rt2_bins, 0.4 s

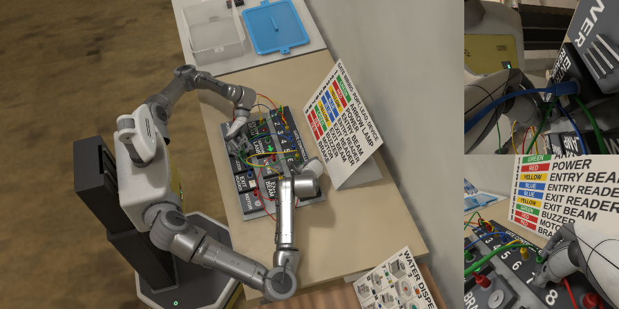R 600 1 878, -29 56 -77, 92 39 -6, 1, tips 18 38 122, 19 63 124, 7 49 68, -11 47 60. L 399 116 886, 23 -76 -61, 94 33 -6, 0, tips 18 -39 122, 19 -62 123, 7 -48 68, -11 -47 60. Base. Camera 319 -890 2399, 2 56 -83, 97 -22 -13

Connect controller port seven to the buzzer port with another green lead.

0 128 128 123 128 128 128 254 128 128 128 128 128 128 128 128 128 128 128 128 128 128 134 128 128 128 254 128 128 128 128 128 128 128 128 128 128 128 128 128 128 128
